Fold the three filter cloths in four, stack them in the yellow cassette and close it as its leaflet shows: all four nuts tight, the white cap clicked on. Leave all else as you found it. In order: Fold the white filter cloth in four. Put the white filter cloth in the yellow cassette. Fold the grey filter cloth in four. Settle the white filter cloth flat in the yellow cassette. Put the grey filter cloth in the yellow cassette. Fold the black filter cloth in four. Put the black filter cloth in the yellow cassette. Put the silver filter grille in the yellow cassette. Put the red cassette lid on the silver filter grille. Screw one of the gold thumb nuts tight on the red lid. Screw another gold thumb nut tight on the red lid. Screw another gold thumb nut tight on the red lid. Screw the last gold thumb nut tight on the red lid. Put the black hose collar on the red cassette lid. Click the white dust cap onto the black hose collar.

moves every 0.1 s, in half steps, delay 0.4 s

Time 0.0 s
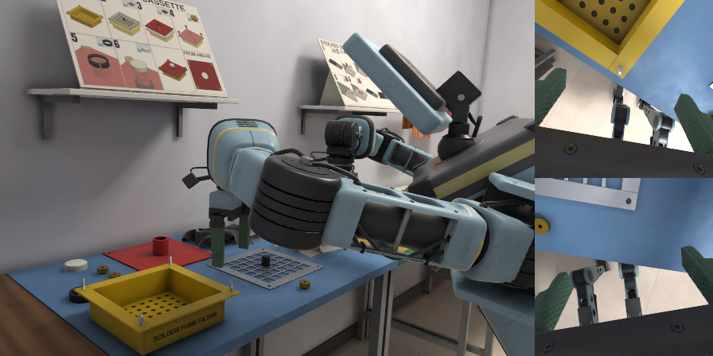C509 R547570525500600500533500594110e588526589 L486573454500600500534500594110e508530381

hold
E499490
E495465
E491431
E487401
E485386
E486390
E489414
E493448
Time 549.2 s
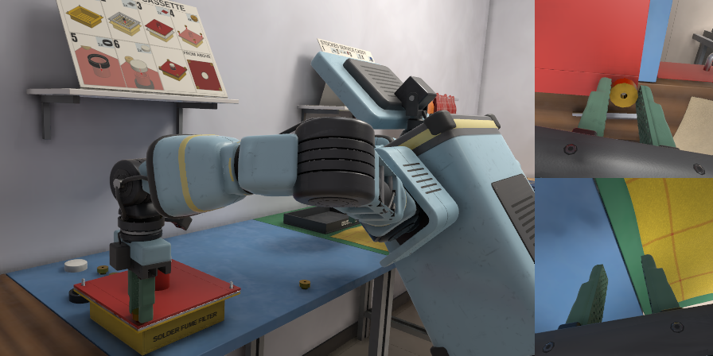C509 R573585587500600500573500568035e639537626 L452587416500600500555500416026e520518380

L500500500500550500500
L500500500499568501500
L500502500499566501500
L501502501499540499506
hold
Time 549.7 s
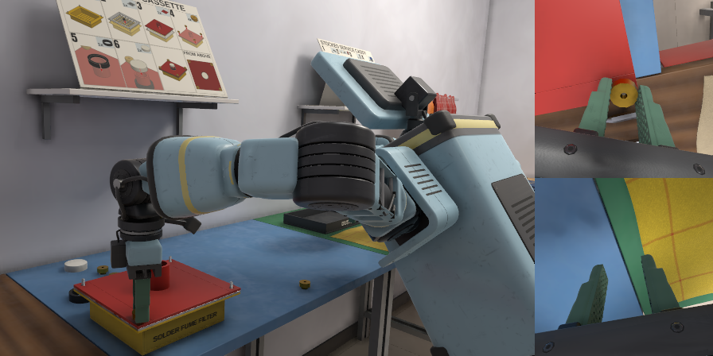C509 R573585587500600500573500568035e639537626 L452587416500600500526500404026e520520379

hold
hold
L499500501500500500506
hold
hold
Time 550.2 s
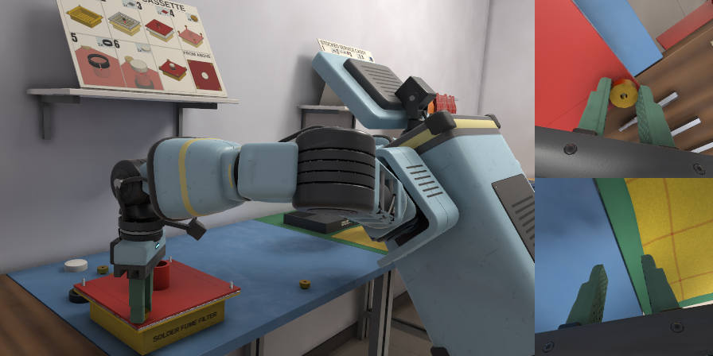C509 R573585586500600500573500568035e639537626 L452587416500600499496499400026e520521379

L500500500500500500512
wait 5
L500500500500488500500
L500500500500450500500
L500500500500416500500
L500500500501402501500
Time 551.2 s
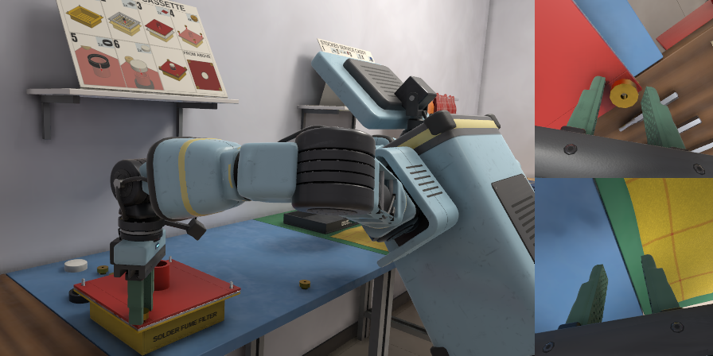C509 R573585587500600500573500568035e639537626 L452587416500600499495499400038e520521379

L500498500501400501500
L500498500500398500500
L500500500500398500500
L499502499501398501500
L500500500501400501500
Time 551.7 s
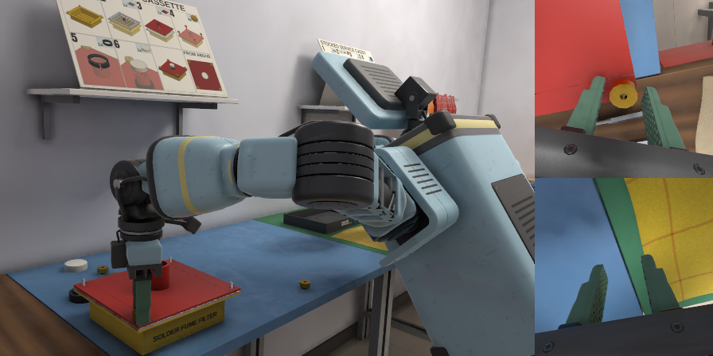C509 R573585587500600500573500568035e639537626 L452587416500600500554500416038e520517380

L500498500501400501500
L500500500500400500500
L500500500500400500500
L500500500501398501500
L499500501501400501500
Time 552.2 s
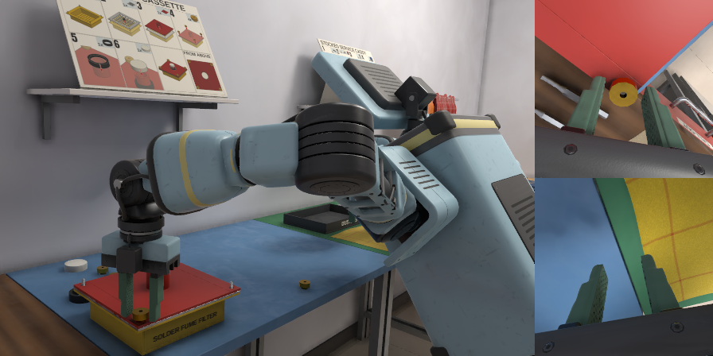C509 R573585587500600500573500568035e639537626 L452587416500600500600500494038e520513382

L500500500503400500500
L500500500501398501500
L500500500500398500500
L500498500500418500500
L500500500500458500500
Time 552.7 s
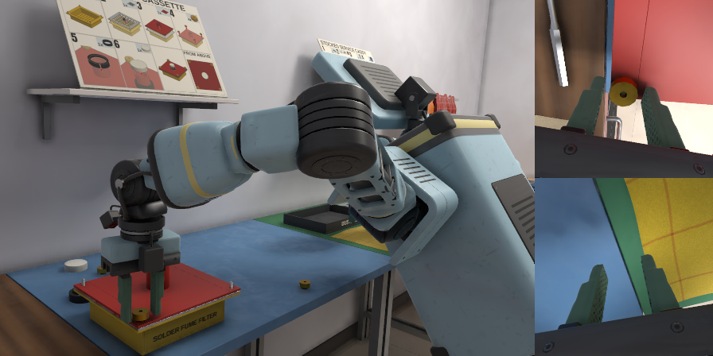C509 R573585587500600500573500568035e639537626 L452587416500600500565500576038e520507386

L500500500
hold
hold
hold
L501500501501500501496
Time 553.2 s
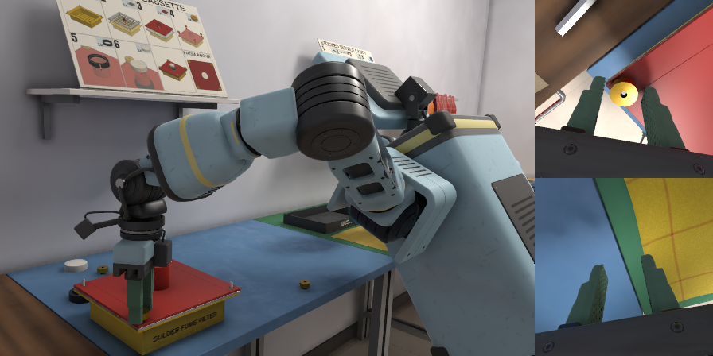C509 R573585587500600500573500568035e639537626 L452587416500600500504500600038e519503389

hold
L500500500500500500500
hold
hold
L500500500500500500496
hold
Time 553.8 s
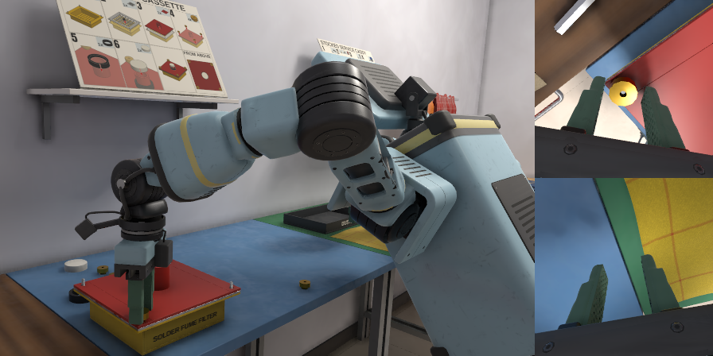C509 R573585587500600500573500568035e639537626 L452587416499600500504500600038e519503389

L500500500500500500496
hold
L499500501500500500496
hold
hold
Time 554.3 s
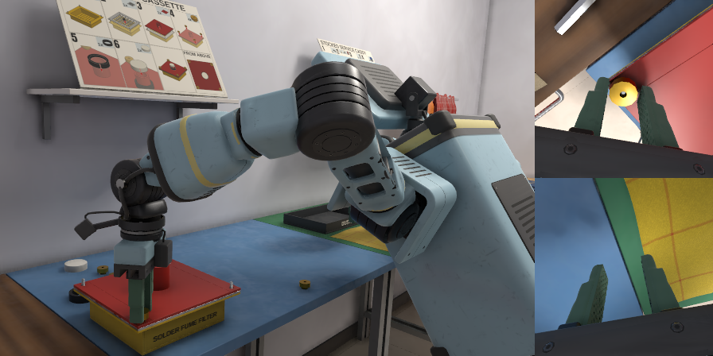C509 R573585587500600500573500568035e639537626 L452587416499600500504500600027e519503389

L500500500
L500500500500500500506
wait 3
L500500500500516500500
L500500500500546500500
L500500500500570500500
L500500500499580499500
L500500500499580499506
L500500500499582499500
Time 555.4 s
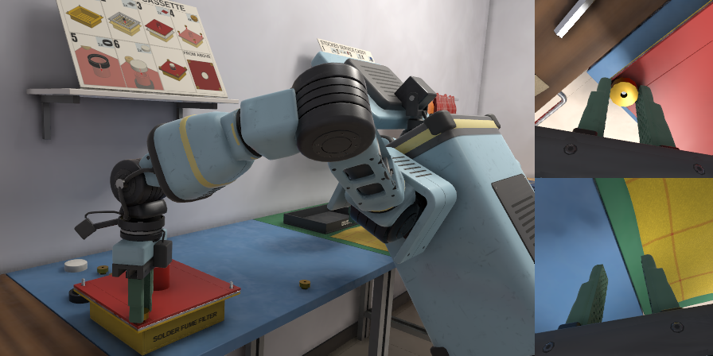C509 R573585587500600500573500568035e639537626 L452587416499600500520500598026e520504388

L500502500499582499506
L500502500500582500500
L500500500499580501500
L500500500499580501506
L500500500497582500500
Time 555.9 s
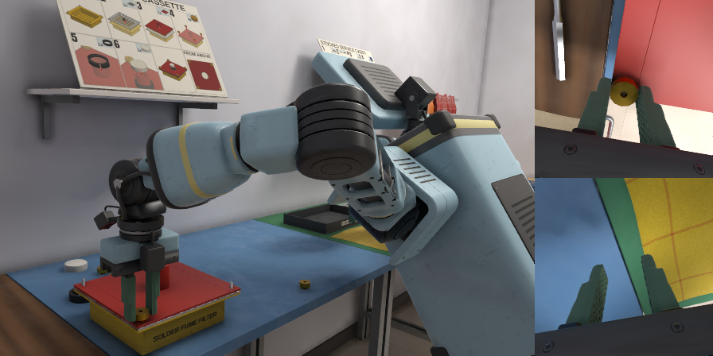C509 R573585587500600500573500568035e639537626 L452587416500600500581499559027e520510384

L500500500499582499506
L500500500500582500500
L500502500500582500500
L500500500500580500506
L500500500500582500500
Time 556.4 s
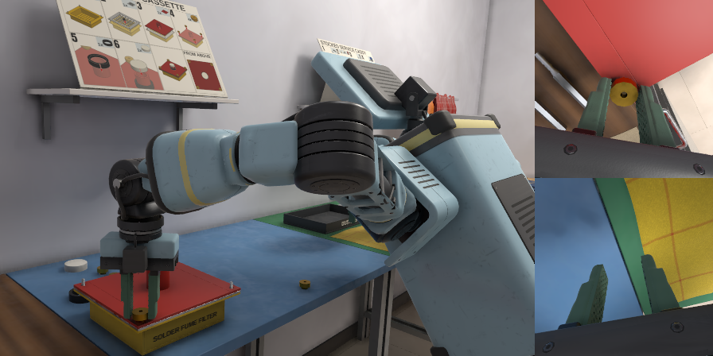C509 R573585587500600500573500568035e639537626 L452587416501600500599499489027e519515382

L500500500500582500500
L500502500499582501506
L500502500497580500500
L500500500499580499506
L500500500499580499506
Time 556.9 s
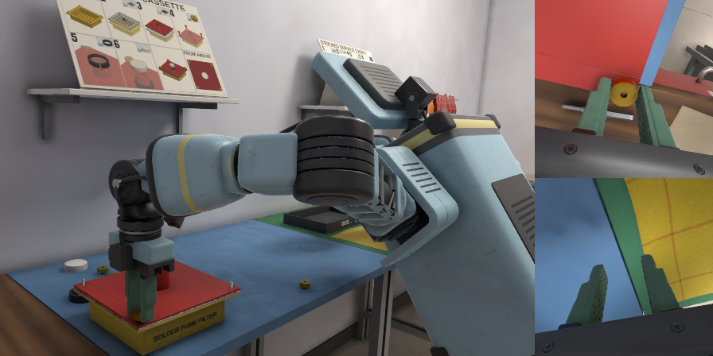C509 R573585587500600500573500568035e639537626 L452587416500600500565500424027e520518380

L501500501500566500500
L501500501500536500506
L500500500500512500500
hold
hold
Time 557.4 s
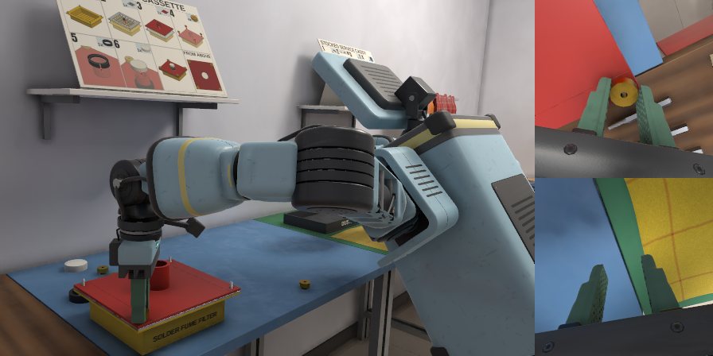C509 R573585587500600500573500568035e639537626 L452587416500600500501500400027e520521379

L500500500500500500506
hold
hold
L500500500500500500512
hold
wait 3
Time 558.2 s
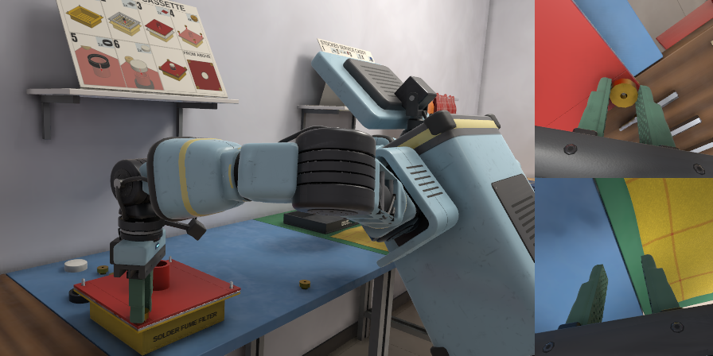C509 R573585587500600500573500568035e639537626 L452587416500600500495500400032e520521379

hold
L500500500500482500500
L500500500500442500500
L500500500500412500500
L500500500501400501500
L500498500501398501500
L500498500500398500500
